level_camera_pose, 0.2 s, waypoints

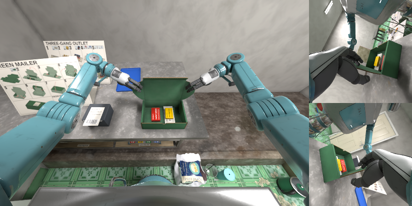R 198 377 408, -57 81 13, -70 -40 -59, 48, tips 15 15 124, 21 78 126, 4 79 125. L -100 377 410, 58 81 13, -71 41 58, 48, tips 15 -15 125, 21 -78 126, 4 -78 125. Base. Head 0 50. Camera 1391, 0 77 64, 100 0 0
R549594352443581513430460441048t500500500i500500500m500500500 L475594353558581513429541558048t500500500i500500500m500500500 B500500500 E500500

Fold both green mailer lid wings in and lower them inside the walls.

R549594352443581513430460441040t500504500i500495500m500497500 L475594353558581513429541558039t500495500i500505500m500505500
